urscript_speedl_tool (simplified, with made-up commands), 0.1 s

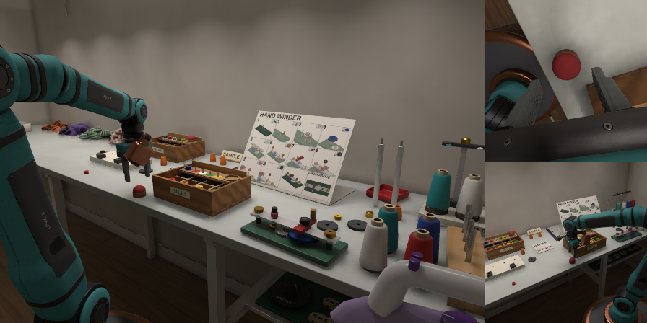R -367 344 1078, 0 100 0, 70 0 71, 64. Base. Camera 1220, 0 26 96, 100 1 0

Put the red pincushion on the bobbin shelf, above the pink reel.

speedl(in_tool([0.003, -0.003, 0.089, 0.00, 0.00, 0.00]), a=5)
rq_move(106)
set_base([0.000, 0.000, 0.00])
